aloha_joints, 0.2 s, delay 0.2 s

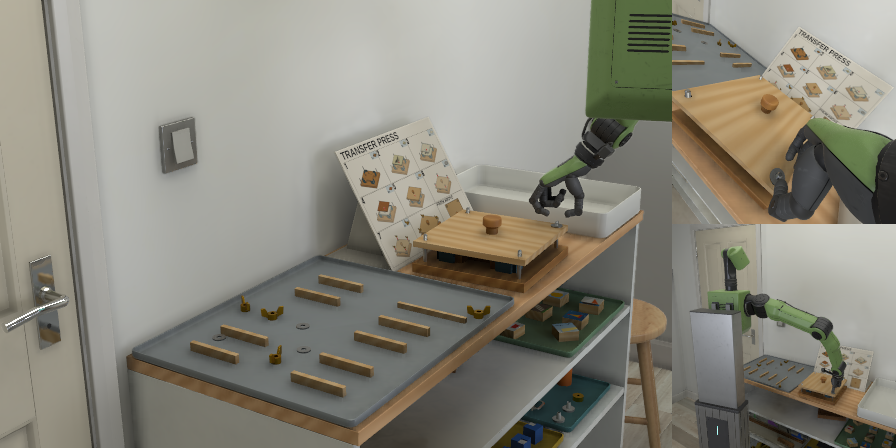R joints -55 73 79 15 76, 239 -547 89, -2 8 -100, 100 -1 -3, 18, tips 17 24 107, 17 69 108, 6 44 74, -10 40 66. Torso joints 911. Base. Camera -29 1543 766, 33 -89 -31, -94 -34 -2
[-0.966, 1.274, 1.371, 0.262, 1.327, 0.19, 0.017, 0.024, 0.107, 0.017, 0.069, 0.108, 0.006, 0.044, 0.074, -0.010, 0.040, 0.066, 0.911, 0.000, 0.000, 0.000]

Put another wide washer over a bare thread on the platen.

[-1.005, 1.344, 1.329, 0.410, 1.267, 0.19, 0.017, 0.024, 0.107, 0.017, 0.070, 0.108, 0.006, 0.044, 0.074, -0.010, 0.040, 0.066, 0.911, 0.000, 0.000, 0.000]
